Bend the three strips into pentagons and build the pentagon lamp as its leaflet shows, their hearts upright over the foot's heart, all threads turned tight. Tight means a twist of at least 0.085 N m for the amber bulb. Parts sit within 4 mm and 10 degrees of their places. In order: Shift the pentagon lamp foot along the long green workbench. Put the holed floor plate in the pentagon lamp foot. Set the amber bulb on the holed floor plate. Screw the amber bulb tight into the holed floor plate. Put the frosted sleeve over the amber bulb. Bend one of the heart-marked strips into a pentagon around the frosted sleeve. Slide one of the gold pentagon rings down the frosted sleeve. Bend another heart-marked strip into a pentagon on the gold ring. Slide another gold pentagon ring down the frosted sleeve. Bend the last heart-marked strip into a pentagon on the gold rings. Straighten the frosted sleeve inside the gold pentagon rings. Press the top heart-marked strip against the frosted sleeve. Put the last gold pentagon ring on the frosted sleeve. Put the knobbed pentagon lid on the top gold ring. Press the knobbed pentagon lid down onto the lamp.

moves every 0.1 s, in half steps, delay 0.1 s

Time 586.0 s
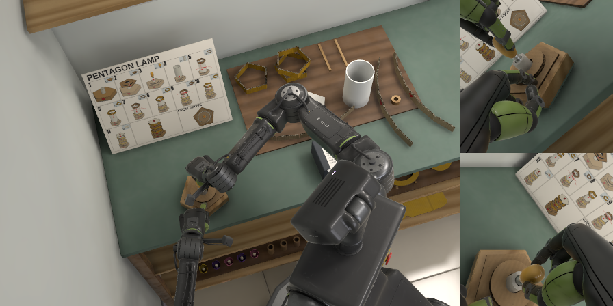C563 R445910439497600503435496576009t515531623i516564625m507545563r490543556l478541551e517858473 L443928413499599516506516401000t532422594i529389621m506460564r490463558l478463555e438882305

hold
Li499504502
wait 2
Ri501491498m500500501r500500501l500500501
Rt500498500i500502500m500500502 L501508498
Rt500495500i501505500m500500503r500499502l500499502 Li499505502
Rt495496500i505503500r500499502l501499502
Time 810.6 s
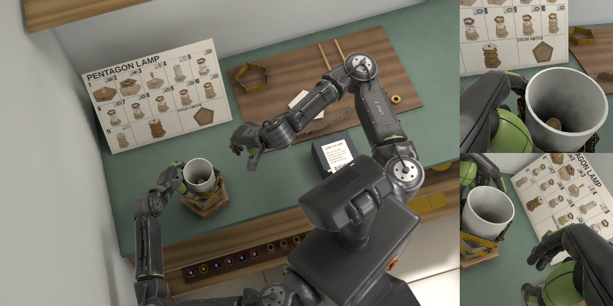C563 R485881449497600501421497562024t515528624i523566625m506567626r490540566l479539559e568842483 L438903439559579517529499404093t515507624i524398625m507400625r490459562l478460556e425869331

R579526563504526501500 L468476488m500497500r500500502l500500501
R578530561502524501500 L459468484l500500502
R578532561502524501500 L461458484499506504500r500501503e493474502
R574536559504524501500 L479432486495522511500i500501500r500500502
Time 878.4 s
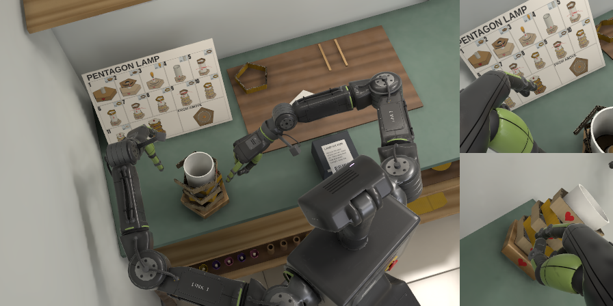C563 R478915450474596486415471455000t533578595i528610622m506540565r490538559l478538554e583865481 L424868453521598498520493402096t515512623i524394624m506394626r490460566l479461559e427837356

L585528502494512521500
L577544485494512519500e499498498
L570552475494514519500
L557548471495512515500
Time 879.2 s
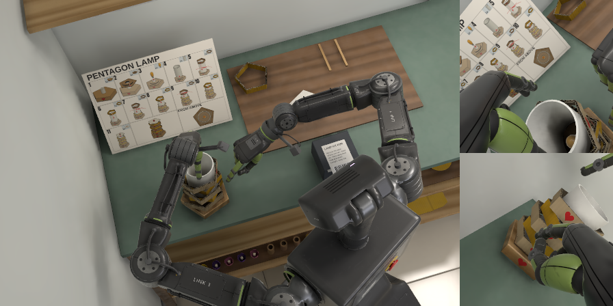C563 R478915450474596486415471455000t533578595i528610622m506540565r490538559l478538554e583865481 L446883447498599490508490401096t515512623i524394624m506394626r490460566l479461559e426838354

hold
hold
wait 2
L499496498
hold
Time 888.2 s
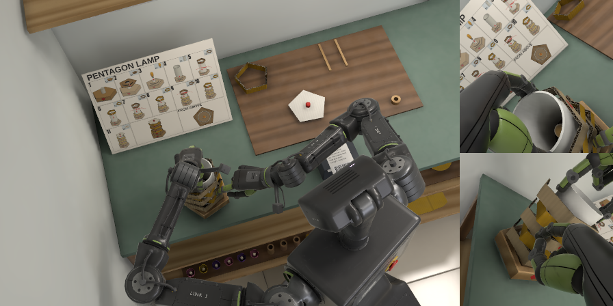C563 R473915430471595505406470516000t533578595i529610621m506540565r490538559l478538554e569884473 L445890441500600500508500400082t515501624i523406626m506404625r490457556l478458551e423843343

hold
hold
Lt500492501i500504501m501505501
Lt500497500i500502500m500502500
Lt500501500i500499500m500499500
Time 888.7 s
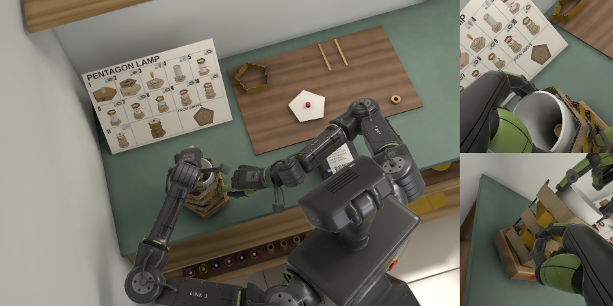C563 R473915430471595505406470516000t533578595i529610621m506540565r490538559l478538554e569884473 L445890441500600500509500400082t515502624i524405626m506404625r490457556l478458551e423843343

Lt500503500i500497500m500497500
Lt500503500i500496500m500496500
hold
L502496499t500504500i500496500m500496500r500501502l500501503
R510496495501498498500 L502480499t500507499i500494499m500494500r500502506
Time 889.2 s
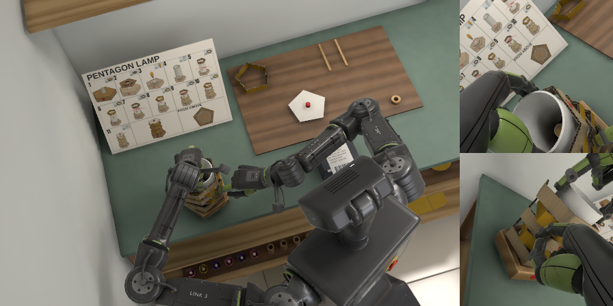C563 R473915430471595505406470516000t533578595i529610621m506540565r490538559l478538554e569884473 L445890440500600500509500400092t515506624i524400626m506399625r490457556l478458552e423843343

R518490489501496496500 L500462500t500504500i500497500m500497500r500502504l501503504
R528476498500486494500 L496456499501498496500i500499500r500503504l501501504
R533464514499474489500 L490460497501496490500r500502504l500500503
R531458528500470487500 L465476490503492476500l500500503
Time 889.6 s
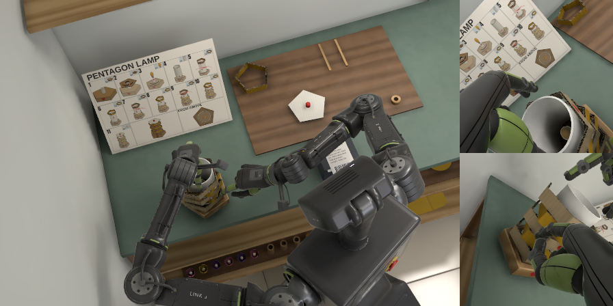C563 R478911431475597502403475506000t533578595i529610621m506540565r490538559l478538554e574878477 L445883440503600501510500400096t515510624i524397625m506396625r490461562l479460557e423841342

R525458535500468485500 L440492484506488458500
R513462541500466485500 L429508479509484448500r500500502
R500464548501466484500 L431518480509484448500r500499501l500500501
R495466551503468484500 L444530484510484451500r500499501
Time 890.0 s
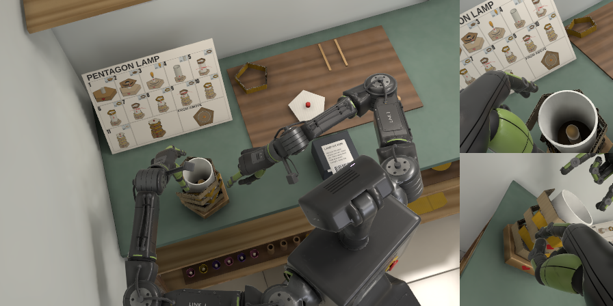C563 R482903440486599499403486482000t533578595i529610621m506540565r490538559l478538554e579863482 L432883437537593508520500402096t515510624i524397625m506396625r490461565l479461559e421849333

R493468550502468486500 L460538488511484455500r500499501e502548478
R487476544501470488500 L479528492508490473500e502528486
R477484535503474488500
R473490529503478490500
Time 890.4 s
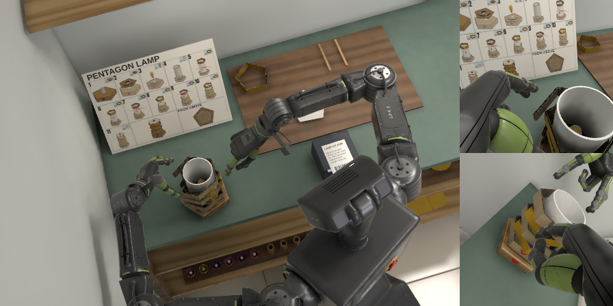C563 R478898450497600499409497459000t533578595i529610621m506540565r490538559l478538554e574856483 L427889436555582516527500404096t515510624i524397625m506396625r490460566l478461559e422856330

R471492527502482492500 L502496499500500500500
R480496517504488495500 L502498499
hold
hold
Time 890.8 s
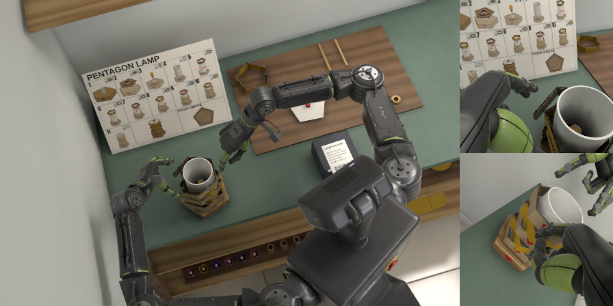C563 R474898454500600500412500452000t533578595i529610621m506540565r490538559l478538554e568855482 L427889436555582516527500404096t515510624i524397625m506396625r490460566l478461559e422856330

hold
hold
hold
L502498501
R502498501 L504498501
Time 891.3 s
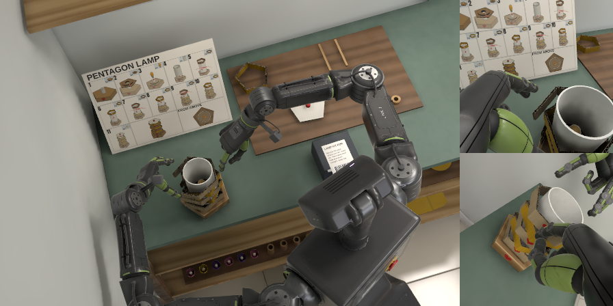C563 R474898454500600500412500452000t533578595i529610621m506540565r490538559l478538554e568855482 L427889436555582516527500404096t515510624i524397625m506396625r490460566l478461559e422856330

hold
hold
hold
R501498498 L502520499498498499500t500495501m500501500
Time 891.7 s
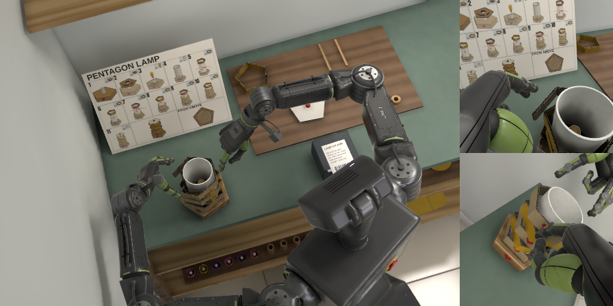C563 R474898454500600500412500452000t533578595i529610621m506540565r490538559l478538554e568855482 L427889436555582516527500404096t515510624i524397625m506396625r490460566l478461559e422856330

R499498498500502500500 L501542496498496499500t500490502i500502500m500503500r500500499l501500499
R495500496 L501544496t500496501i500501500m500501500r499500500l501500500
R493498496 L501530498t500492502i500503501m500504501r500500499l500500499
R495498496 L502514501t500501500i500501500m500501500r500500501l500500501
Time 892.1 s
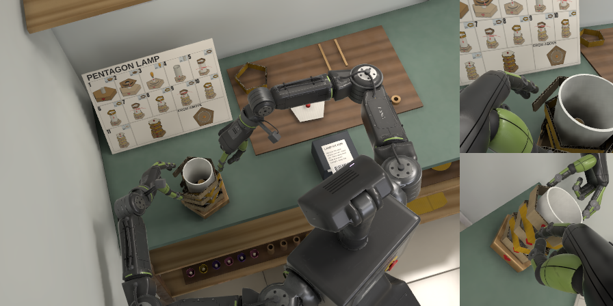C563 R473898453500600500412500453000t533578595i529610621m506540565r490538559l478538554e567855482 L427897436555582516529499404090t515503625i524398625m506398625r490460566l479461559e422859329

R495498496 L502502499t500496500i500503501m500503500r500500499l500500499
R495498496 L502496499500498500500t500501499i500502500m500503500r500500501l500500501
R497498497 L502494499t500500499i500505499m500504500
R499498498 L502494499t500499499i500504498m500505500
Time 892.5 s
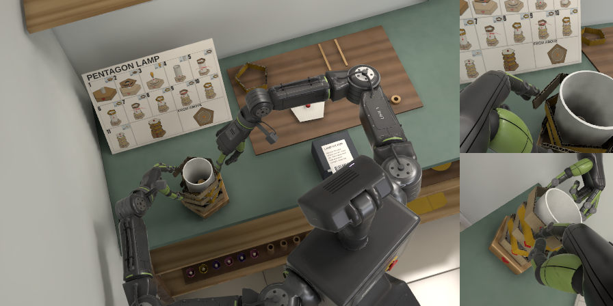C563 R471898453500600500412500453000t533578595i529610621m506540565r490538559l478538554e565855482 L427898436555582517530499405083t515501625i524404627m506402626r490460566l478461559e422859329

L502494499t500497499
L502494499499498502500t500496500m500505500
Li500502500m500505500
Lt500494501i500504501m500503500r500500499
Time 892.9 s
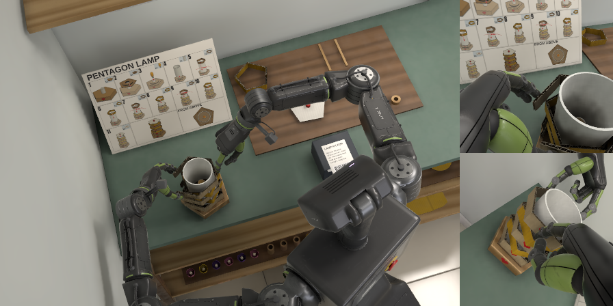C563 R471898453500600500412500453000t533578595i529610621m506540565r490538559l478538554e565855482 L427897436554582517530499405075t515497624i523408625m506408626r490460566l478461560e422859329

Lt500499500i500502500m500502500r500500499
Lt500495500i500502500m500502500l501500499
Lt500491500i500504500m500505500r500500497l501500497
Lt499502500i500499500m501500500r500500501l501500500
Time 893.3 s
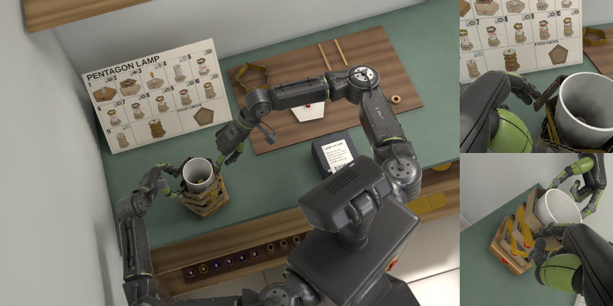C563 R471898453500600500412500453000t533578595i529610621m506540565r490538559l478538554e565855482 L427897436554582517531499405066t515492625i523412626m506411626r490460565l479461559e422859329

Lm500499500r500500501l500500501
hold
Li500499500
hold
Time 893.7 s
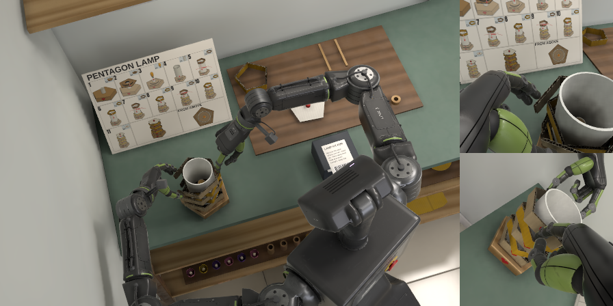C563 R471898453500600500412500453000t533578595i529610621m506540565r490538559l478538554e565855482 L427897436554582517531499405071t515496625i523410625m506411626r490460566l479461559e422859329

hold
hold
hold
R506488495e499488502
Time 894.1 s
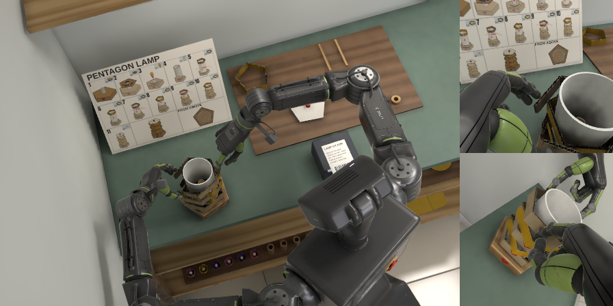C563 R471898453500600500412500453000t533578595i529610621m506540565r490538559l478538554e565855482 L427897436554582517531499405071t514496625i524410626m506411626r490460566l479461559e422859329

R511478491
R509470484 L502496499
R504466480
R494474479
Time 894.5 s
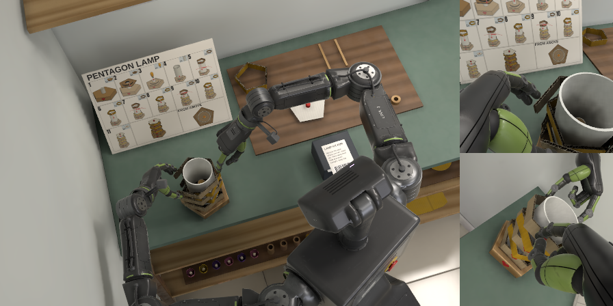C563 R472892449500600500412500453000t533578595i529610621m506540565r490538559l478538554e565852482 L427897436554582517531499405071t514496625i524410626m506411626r490460566l479461559e422859329

R487486480498498499500
R491494487
hold
hold
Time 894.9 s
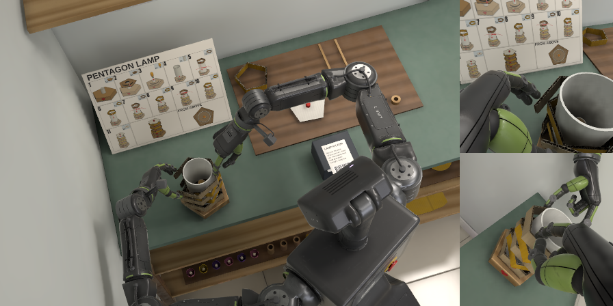C563 R470891447501600500412500452000t533578595i529610621m506540565r490538559l478538554e563851482 L427897436554582517531499405071t514496625i524410626m506411626r490460566l479461559e422859329

hold
hold
hold
R502502501
R502504501
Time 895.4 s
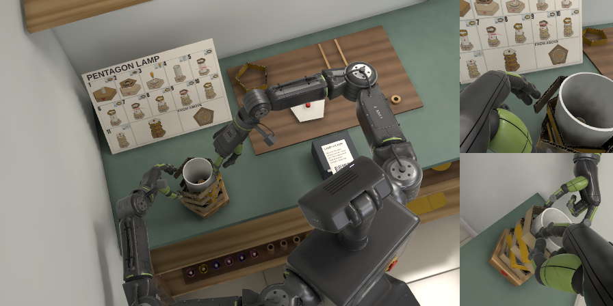C563 R470891447500600500412500452000t533578595i529610621m506540565r490538559l478538554e563851482 L427897436554582517531499405071t514496625i524410626m506411626r490460566l479461559e422859329

R502504501
R502504501
R501502498
R501500498
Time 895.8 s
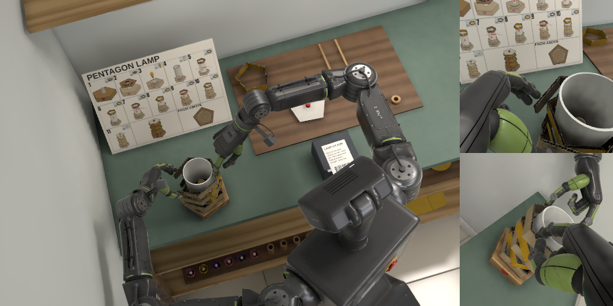C563 R470892447500600500412500452000t533578595i529610621m506540565r490538559l478538554e563852482 L427897436554582517531499405071t514496625i524410626m506411626r490460566l479461559e422859329

R502500499
hold
R502500499
R502500499
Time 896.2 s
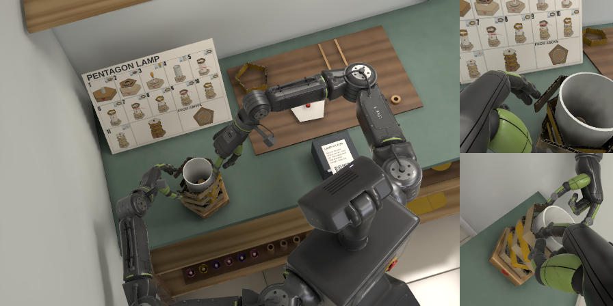C563 R470893447500600500412500452000t533578595i529610621m506540565r490538559l478538554e563852482 L427897436554582517531499405071t514496625i524410626m506411626r490460566l479461559e422859329

R502500499
R502500499
hold
hold
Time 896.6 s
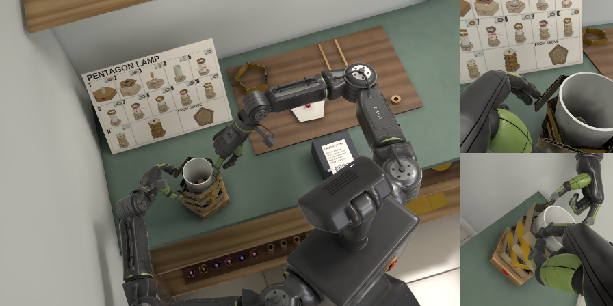C563 R470893447500600499412500452000t533578595i529610621m506540565r490538559l478538554e563853482 L427897436554582517531499405071t514496625i524410626m506411626r490460566l479461559e422859329

hold
R502500501
hold
R501502498
hold
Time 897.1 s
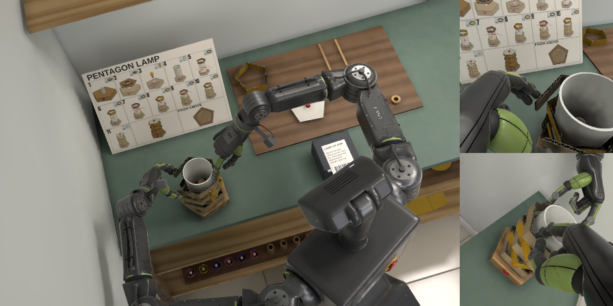C563 R470893447500600499412500452000t533578595i529610621m506540565r490538559l478538554e563853482 L427897436554582517531499405071t514496625i524410626m506411626r490460566l479461559e422859329

R502500499
hold
R502500499i500500501
hold
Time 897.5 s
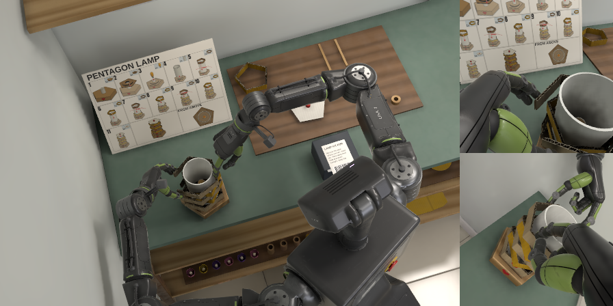C563 R470894447500600499412500452000t533578595i529610621m506540565r490538559l478538554e563853482 L427897436554582517531499405071t514496625i524410626m506411626r490460566l479461559e422859329

hold
L502498501502498499500t501499500m500501500
Ri501501499 L502496501t501495500i500503500m500503499r500500499l500500499
Lt500497500i500504500m500504500r500500501l500501500
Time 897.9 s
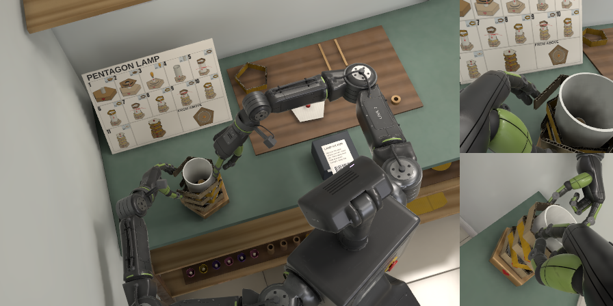C563 R470894447500600499412500452000t533578595i529611622m506540565r490538559l478538554e563853482 L427897436555582518531500405069t515495625i523410626m506412625r490460566l479461559e422860329

R502500501 L502496499500498500500t500497500i500504500m500505500e500492500
Ri500498500 L504496499t500497500i500504500m500505501r500500501l500500501
L504496499502498501500i500504500m500503500
Lt500497500
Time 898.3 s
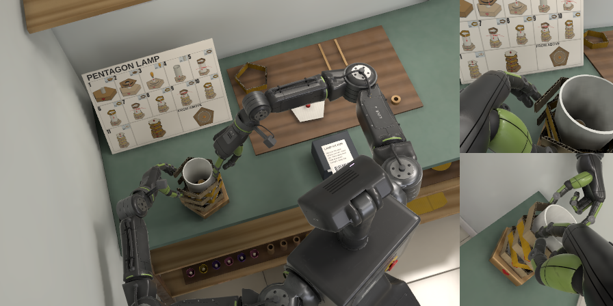C563 R470894447500600499412500452000t533578595i529611621m506540565r490538559l478538554e563853482 L427897436555582519532500405061t515492625i523415626m506417626r490460567l478461560e422859328

Ri499498501 Li500501500m500502500r500500499
Lt500493499i500503499m500504499r500500498l501500498
Ri499497502 Lt500499500i500501500m500501500r500500499l501500500
Ri500498501 Lt500493500i500504500m500503500r500500499l501500499
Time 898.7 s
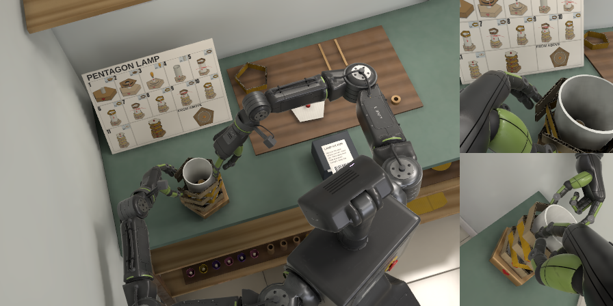C563 R470894447500600499412500452000t533578595i529610621m506540565r490538559l478538554e563853482 L427897436555581520533501406053t515487624i523418625m506420625r490460565l479461559e422859328

R502500499 Lt500491499i500505500m500503499r500500497l500500497
Lt500493500i500503500m500502500l501500497
Lt500499500m500499500r500500497
Ri499499501 Lt500504500i500498500r500500497l500500498
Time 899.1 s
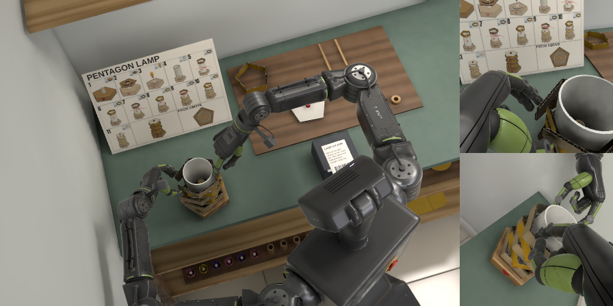C563 R470894447500600499412500452000t533578595i529609621m506540565r490538559l478538554e563853482 L427897436555581520533501406043t515480624i523422625m506422625r490460563l479461557e422859328

Lt500505500i500497500m500498500r500499498
Lt500504500m500498500l500499499
Ri500499500 Lt500503500r500499501l500499501
Ri500500499 Lr500500502l500500502
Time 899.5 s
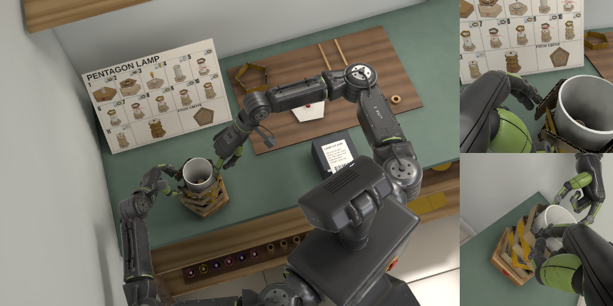C563 R470894447500600499412499452000t533578595i528610622m506540565r490538559l478538554e563853482 L427897436555581520533501406050t515485624i523419625m506420625r490459560l479460555e422859328

Ri500500499
Ri500499500 L502496501498498501500r500500502l500500502
Ri500498501 L504496499498496501500t500498500i500501500m500501500r500500504l500500503
L506498500498496501500t500492500i500504500m500503500r500500502l500500501
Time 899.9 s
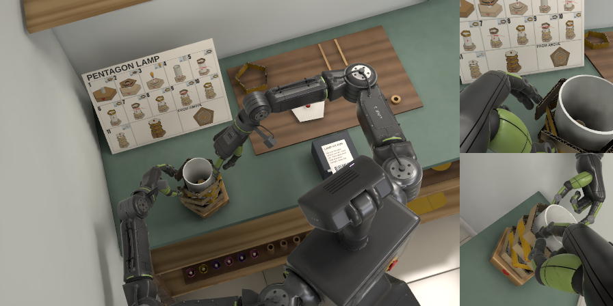C563 R470894447500600499412500452000t533578595i529610621m506540565r490538559l478538554e563853482 L428896436554582519534500406052t515486624i523419625m506419625r491459564l478460558e422858328

L504500499500496500500t500495500i500505500m500505500r500500502l500501502
L506498500500496500500i500505500
L506498500500494500500t500498500i500505500m500504500
L506498500500492500500t500501500i500501500m500501500
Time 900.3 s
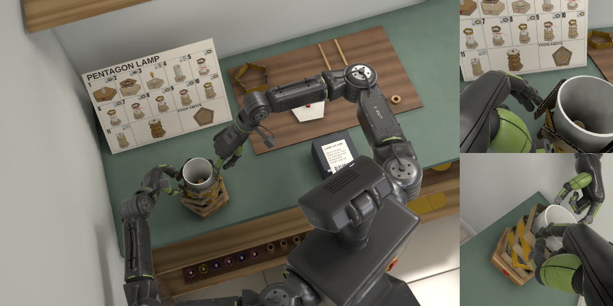C563 R470894447500600499412500452000t533578595i529610621m506540565r490538559l478538554e563853482 L428897436553582521537499407042t515481624i523424625m506424625r491460566l478461560e422857327

Ri500499501 L508498500500492500500t500495500i500502500m500502500l501500499
L510498501500492500500t500498500i500503500m500503500l501500500
L510498501500492500500t500496500i500505500m500504500
Ri500498501 Lm500504500
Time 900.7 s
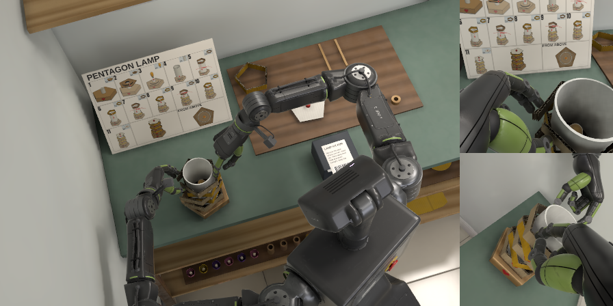C563 R470894447500600499412500452000t533578595i529610622m506540565r490538559l478538554e563853482 L430897437552582524542499409036t515478624i523428625m506427625r491460566l479461559e422857326

Ri500499501 L501498498t500501500i500499500m501500500
L493498496t500502500i500497500m500498500
Ri500498500 L485498494t500503500i500496500m500497500
Ri499496501 L478498491t500503500
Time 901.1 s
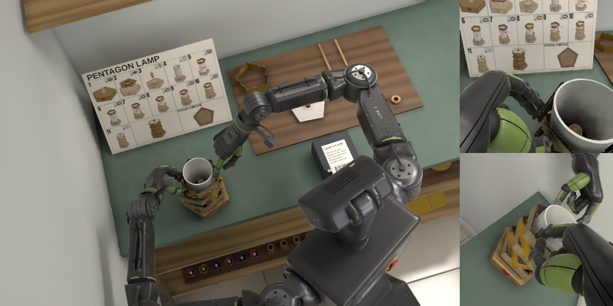C563 R470894447500600499412499452000t533578595i529610622m506540565r490538559l478538554e563853482 L428897436552582525544499410036t515479624i523427625m506427625r491460566l479461560e422857325

L479498494t500502500
R502498501i500499500 L490498497
R502500501
hold
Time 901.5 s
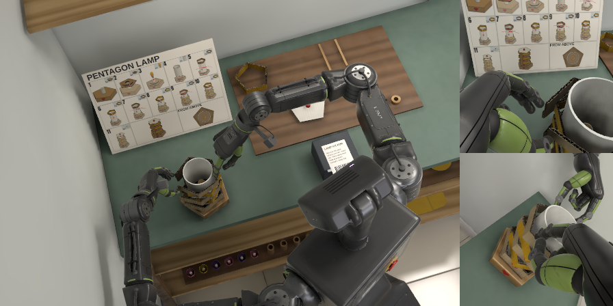C563 R470894447500600499412500452000t533578595i529609622m506540565r490538559l478538554e563853482 L425897435552582525544499410039t515480624i523426625m506426625r491460566l479461560e422857325

Ri499500500
R502498499 L502498499t500511500i500489500m500489500
L502500501500502500500t500523500i500477500m500477500
Ri500499500 L500500500500504500500t501525500i500473500m500472500
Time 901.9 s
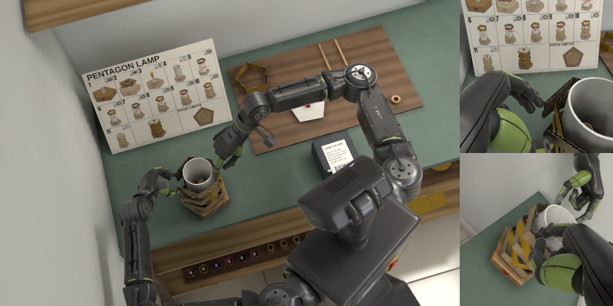C563 R470894447500600499412500452000t533578595i528610621m506540565r490538559l478538554e563853482 L425897435552582524543499410059t515490625i524416626m506416625r491460566l479461560e422857325

L502500501500506500500t500518500
L502500501t500510499
L500500500501504502500i500498500
R502500499i500499501 L500500500501506502500
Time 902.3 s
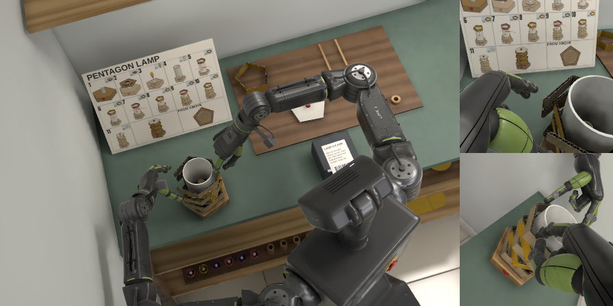C563 R470894447500600499412500452000t533578595i529610621m506540565r490538559l478538554e563853482 L425898435553582523540499408096t515509624i524397625m506397625r491460566l479461560e422858326

L502500501500506500500
L502502501500504500500
L501502502500504500500
Ri501499501 L502500501500504500500
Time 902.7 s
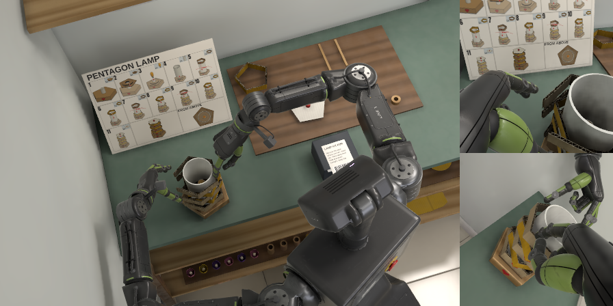C563 R470894447500600499412500452000t533578595i529610621m506540565r490538559l478538554e563853482 L424898436553582521537500407096t515510624i523398626m506397625r491460566l479461560e422859328

L502500501500504500500
L500500500500504500500
Ri500500499 L500500500500506500500
Ri500500499 L502500501
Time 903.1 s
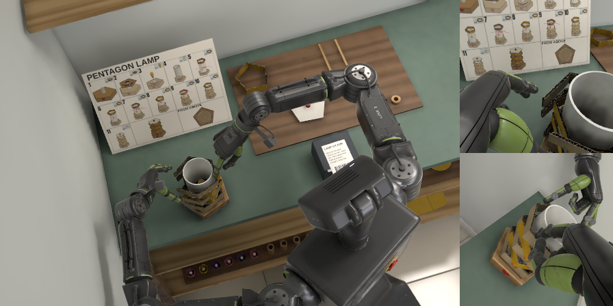C563 R470894447500600499412499452000t533578595i529610622m506540565r490538559l478538554e563853482 L424899436554582519533500406096t515510624i523398626m506397625r491460566l479461560e422860329

L501502502500504500500
Ri500498500 L501508502502504501500
R502498501 L504514501502504501500
Ri499498501 L504524499
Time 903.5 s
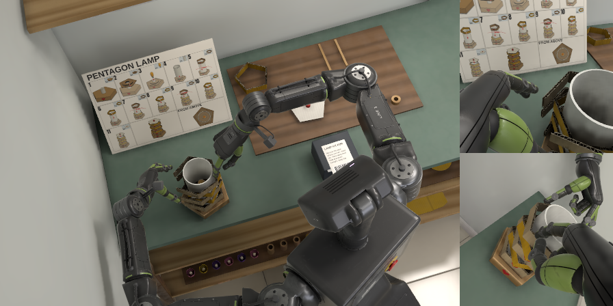C563 R470894447500600499412500452000t533578595i529610621m506540565r490538559l478538554e563853482 L424901436555582517530500405096t515510624i523398626m506397625r491460566l479461560e423862330

Ri499497501 L506538500e502512507
R502500499 L512542501
Ri499498501 L520530504
L522514504t500497501i500499500m500502500
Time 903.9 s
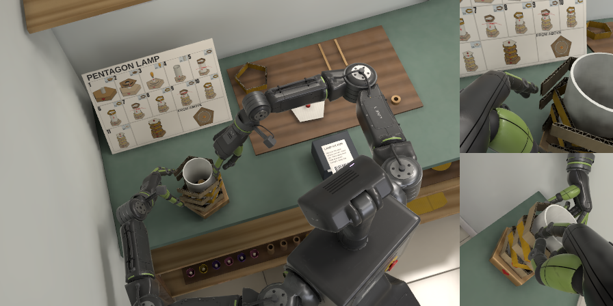C563 R470894447500600499412500452000t533578595i529608621m506540565r490538559l478538554e563853482 L426909437555582517530500404096t515510624i523398626m506397625r491460566l479461560e423864331

Ri500500501 Lt500492502i500501500m500504500r499500499l500499499
Ri500499501 L504500499t500496500i500503500m500505500r499500500l500499500
Lt500498500
L501498498500498500500t500499500i500501500m500502500
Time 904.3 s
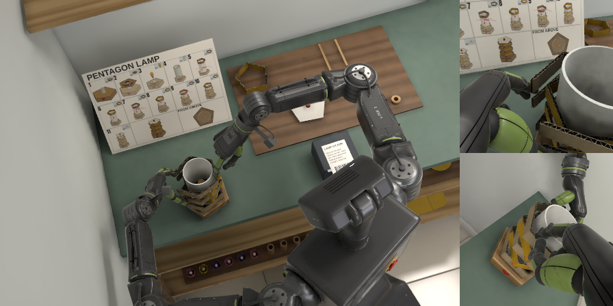C563 R470894447500600499412500452000t533578595i529610622m506540565r490538559l478538554e563853482 L428910437555582517530501404088t515504625i523401626m506401625r490460565l479461559e423865331

Lt500498499i500502499m500503500
Lt500496500i500504500m500505501
L502498499499498502500m500504500
Lt500496500i500505500m500505500
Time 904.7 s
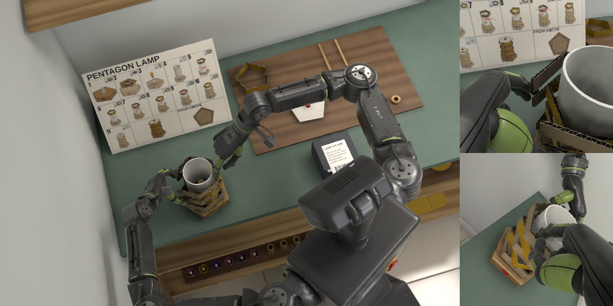C563 R470894447500600499412499452000t533578595i529610622m506540565r490538559l478538554e563853482 L428910437555582518531500405082t515501625i523404625m506405626r490459566l479460560e423864330

hold
L501496498500498500500t500496500i500504500m500505500
Lt500496500i500505500m500504500
Ri500499500 L502498499500498500500t500499500i501500500m501500500
